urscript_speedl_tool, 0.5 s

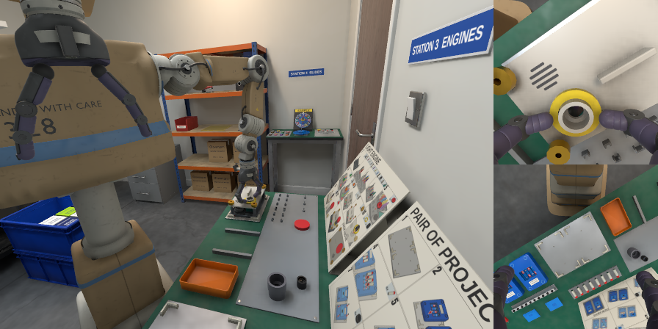R -228 59 319, 0 100 0, 75 0 66, 126, tips 0 -74 146, 0 74 147. L -16 448 802, 0 100 0, 72 0 69, 43, tips 0 30 131, 0 -29 131. Base. Camera 1287, -2 34 94, 100 7 0

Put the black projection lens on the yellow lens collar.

speedl(in_tool([0.000, 0.000, 0.000, 0.00, 0.00, 0.00]), a=5) # right
rq_move(0) # right
set_thumb([0.000, 0.000, 0.000]) # right
set_index([0.000, 0.000, 0.000]) # right
speedl(in_tool([0.000, 0.000, 0.000, 0.00, 0.00, 0.00]), a=5) # left
rq_move(149) # left
set_thumb([0.000, 0.012, 0.004]) # left
set_index([0.000, -0.012, 0.004]) # left
set_base([0.000, 0.000, 0.000])
